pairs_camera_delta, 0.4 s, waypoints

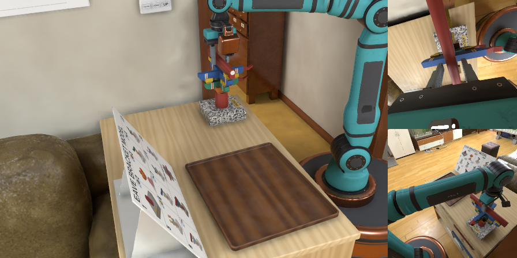R 99 -259 1415, 6 85 53, 96 -20 21, 43. Camera 764, -6 -85 -53

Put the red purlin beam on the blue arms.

position x=+0 y=-29 z=-18 rotation rx=-0.3 ry=+0.4 rz=+0.3
